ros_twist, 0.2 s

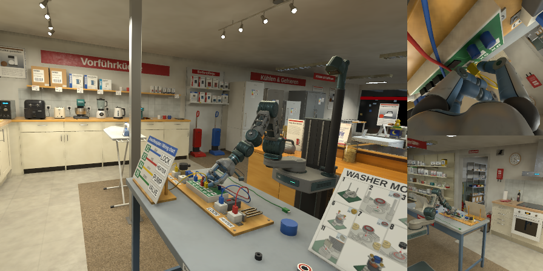R 743 65 73, 79 -1 -61, 61 10 79, 0, tips 0 21 129, 19 0 157, 0 -19 96, -21 0 157. Base. Camera 1296 1003 467, -47 -87 -15, -88 47 5

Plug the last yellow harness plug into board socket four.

twist: {linear: {x: 0.007, y: -0.007, z: 0.054}, angular: {x: 0.32, y: 0.05, z: 0.00}}
gripper: {position: 0.000}
thumb: {thumb_x: 0.000, thumb_y: 0.000, thumb_z: 0.000}
index: {index_x: 0.000, index_y: 0.000, index_z: 0.000}
middle: {middle_x: 0.000, middle_y: 0.000, middle_z: 0.000}
ring: {ring_x: 0.001, ring_y: 0.000, ring_z: -0.008}
cmd_vel: {linear: {x: 0.000, y: 0.000}, angular: {z: 0.00}}
